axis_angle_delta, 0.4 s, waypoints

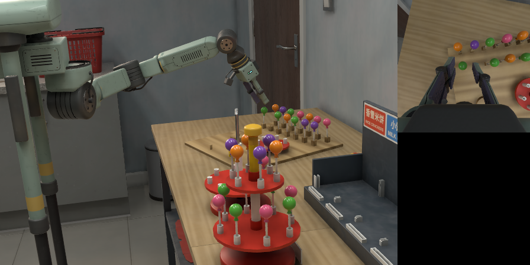R 863 252 126, 49 8 -87, 18 -98 0, 37. Base. Camera 358 -1520 544, 14 95 -28, 98 -17 -6

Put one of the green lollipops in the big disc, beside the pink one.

position: 0.7 0.4 -4.2; rotation: 0.81 -0.54 0.24 0.1
base: 0.0 0.0 0.0
